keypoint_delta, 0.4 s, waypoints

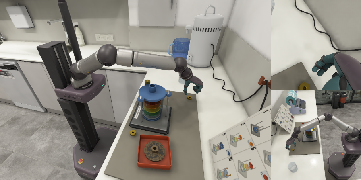R 318 498 670, 2 100 0, 97 -2 22, 55, tips 15 12 124, 24 82 126, 7 82 126, -10 40 66, -21 39 60. Base. Camera 567, -3 57 82, 100 5 0

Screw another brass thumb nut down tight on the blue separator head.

R500520500495500499504499502t500500500i500500500r500501499l500500500 B500500500
